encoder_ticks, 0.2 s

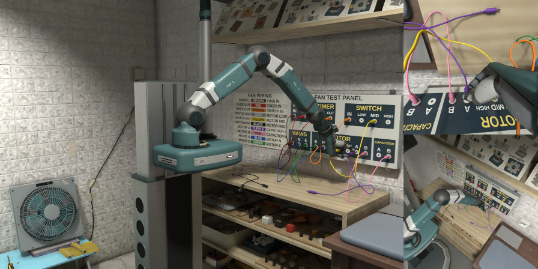R joints -71 45 90 5 -154, 320 664 164, 56 79 -27, -39 -4 -92, 0, tips 15 37 125, 16 59 126, 7 45 64. Torso joints 660. Base. Camera 1095 -803 457, -76 63 -14, 64 77 -1
1241,2565,3070,2102,301,0,15,37,125,16,59,126,7,45,64,660,0,0,2048

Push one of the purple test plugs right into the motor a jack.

1241,2566,3068,2103,298,0,16,46,122,17,50,123,7,45,64,660,0,0,2048
